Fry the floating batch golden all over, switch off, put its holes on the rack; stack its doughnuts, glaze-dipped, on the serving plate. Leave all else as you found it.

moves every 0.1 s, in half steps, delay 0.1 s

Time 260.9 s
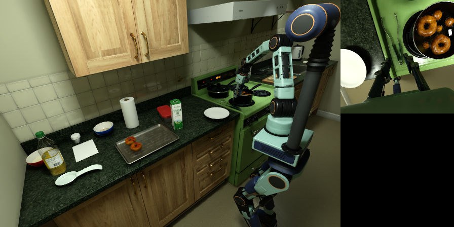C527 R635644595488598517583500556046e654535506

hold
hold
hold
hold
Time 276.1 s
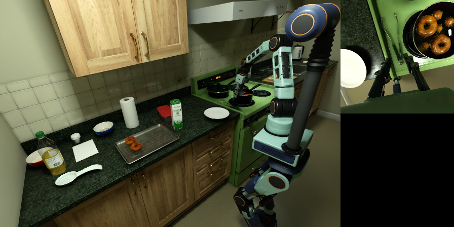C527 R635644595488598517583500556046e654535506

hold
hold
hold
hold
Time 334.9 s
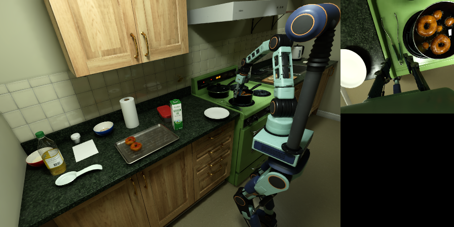C527 R635644595488598517583500556046e654535506

hold
hold
hold
hold
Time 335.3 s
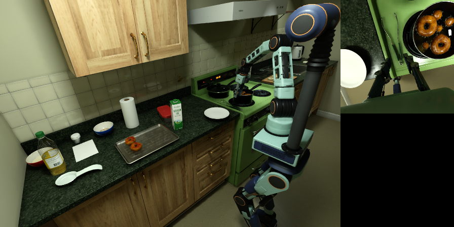C527 R635644595488598517583500556046e654535506

hold
hold
hold
hold
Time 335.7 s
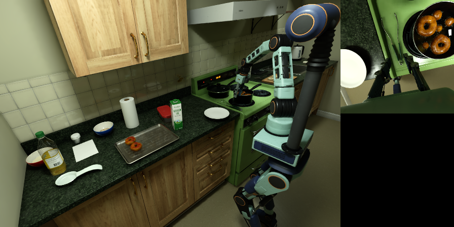C527 R635644595488598517583500556046e654535506

hold
hold
hold
hold
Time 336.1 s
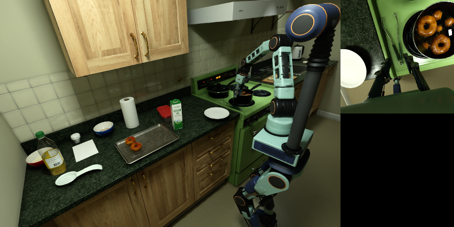C527 R635644595488598517583500556046e654535506

hold
hold
hold
hold
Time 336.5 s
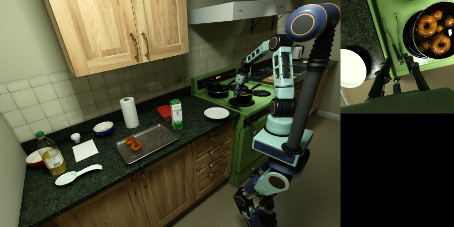C527 R635644595488598517583500556046e654535506

hold
hold
hold
hold
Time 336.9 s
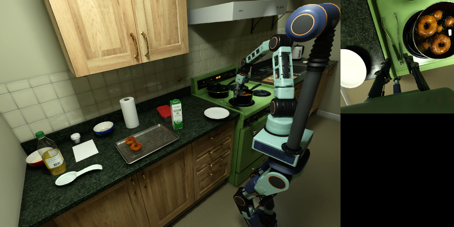C527 R635644595488598517583500556046e654535506

hold
hold
hold
hold
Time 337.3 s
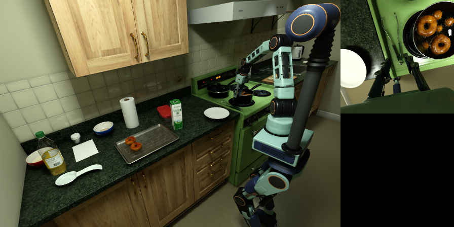C527 R635644595488598517583500556046e654535506

hold
hold
hold
hold
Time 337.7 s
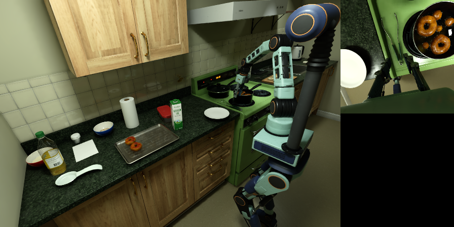C527 R635644595488598517583500556046e654535506

hold
hold
hold
hold
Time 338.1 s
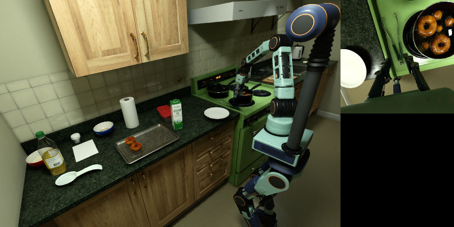C527 R635644595488598517583500556046e654535506

hold
hold
hold
hold
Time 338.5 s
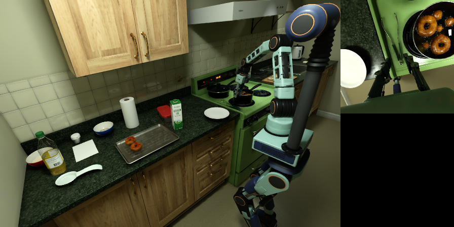C527 R635644595488598517583500556046e654535506

hold
hold
hold
hold
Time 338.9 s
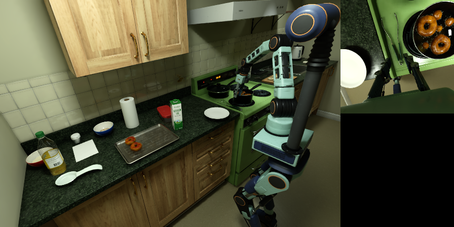C527 R635644595488598517583500556046e654535506

hold
hold
hold
hold
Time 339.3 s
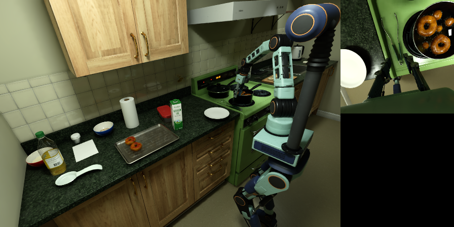C527 R635644595488598517583500556046e654535506

hold
hold
hold
hold
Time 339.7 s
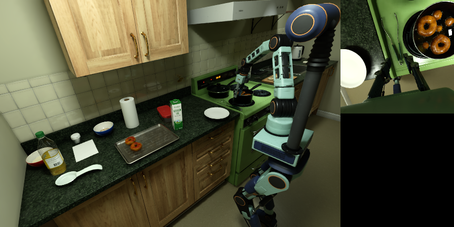C527 R635644595488598517583500556046e654535506

hold
hold
hold
hold
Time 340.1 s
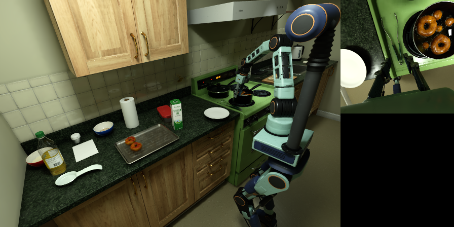C527 R635644595488598517583500556046e654535506

hold
hold
hold
hold
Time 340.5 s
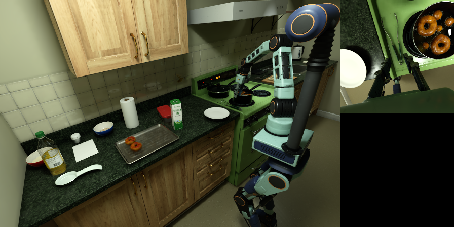C527 R635644595488598517583500556046e654535506

hold
hold
hold
hold
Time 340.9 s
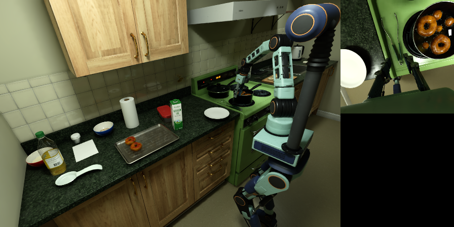C527 R635644595488598517583500556046e654535506

hold
hold
hold
hold
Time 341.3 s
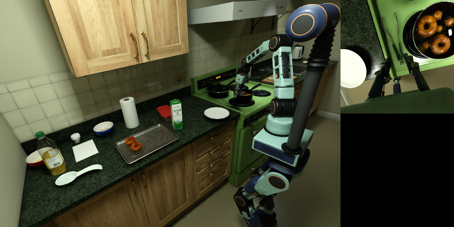C527 R635644595488598517583500556046e654535506

hold
hold
hold
hold
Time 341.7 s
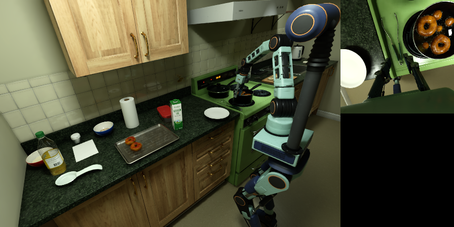C527 R635644595488598517583500556046e654535506

hold
hold
hold
hold
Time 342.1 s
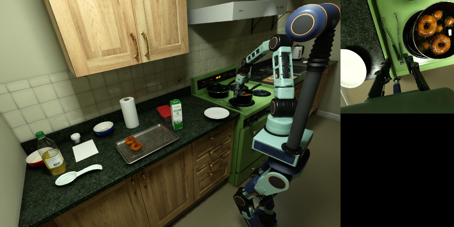C527 R635644595488598517583500556046e654535506

hold
hold
hold
hold
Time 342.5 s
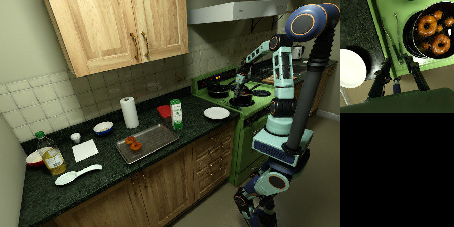C527 R635644595488598517583500556046e654535506

hold
hold
hold
hold
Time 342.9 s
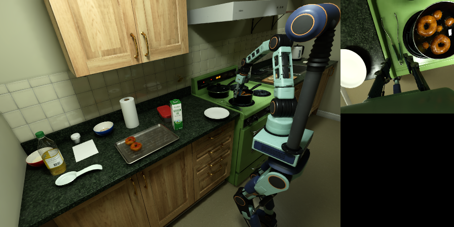C527 R635644595488598517583500556046e654535506

hold
hold
hold
hold
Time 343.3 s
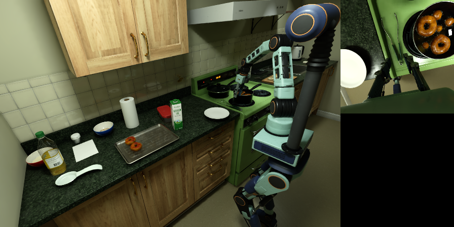C527 R635644595488598517583500556046e654535506

hold
hold
hold
hold
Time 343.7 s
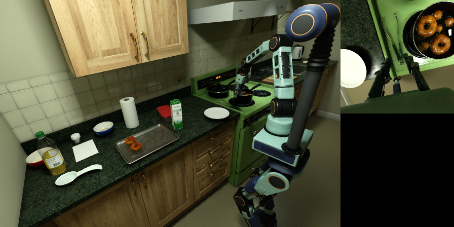C527 R635644595488598517583500556046e654535506

hold
hold
hold
hold
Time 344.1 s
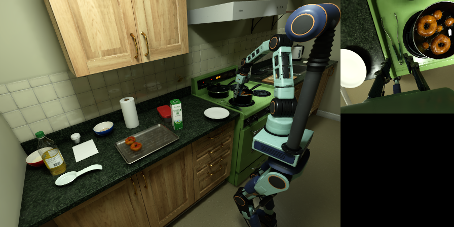C527 R635644595488598517583500556046e654535506

hold
hold
hold
hold
